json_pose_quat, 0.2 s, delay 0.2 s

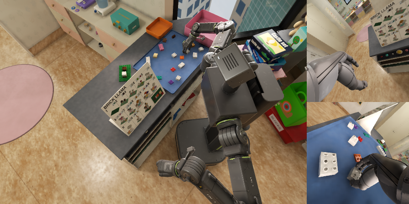R 88 -626 18, 1 0 -100, 84 55 1, 26, tips 13 18 104, 20 57 105, 5 58 105, -8 34 52, -17 33 47. L 380 299 330, 0 0 -100, -97 26 0, 30, tips 13 -10 104, 12 -69 105, 5 -37 63, -8 -34 55, -17 -32 50. Base. Camera 397 388 1157, 1 -45 -89, -99 9 -6
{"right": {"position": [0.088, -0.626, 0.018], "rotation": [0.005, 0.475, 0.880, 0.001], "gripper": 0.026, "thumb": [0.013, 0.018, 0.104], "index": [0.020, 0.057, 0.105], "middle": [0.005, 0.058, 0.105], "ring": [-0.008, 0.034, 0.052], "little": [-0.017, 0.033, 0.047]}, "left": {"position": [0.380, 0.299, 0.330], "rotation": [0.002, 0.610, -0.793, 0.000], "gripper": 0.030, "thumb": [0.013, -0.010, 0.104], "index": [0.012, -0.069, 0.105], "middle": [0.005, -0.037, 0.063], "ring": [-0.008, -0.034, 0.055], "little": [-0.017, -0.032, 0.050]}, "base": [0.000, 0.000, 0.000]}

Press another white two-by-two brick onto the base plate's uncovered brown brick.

{"right": {"position": [0.115, -0.620, 0.058], "rotation": [0.004, 0.482, 0.876, 0.001], "gripper": 0.011, "thumb": [0.015, 0.039, 0.099], "index": [0.019, 0.046, 0.102], "middle": [0.004, 0.047, 0.101], "ring": [-0.008, 0.033, 0.049], "little": [-0.018, 0.033, 0.044]}, "left": {"thumb": [0.012, -0.010, 0.105], "ring": [-0.008, -0.034, 0.054]}}
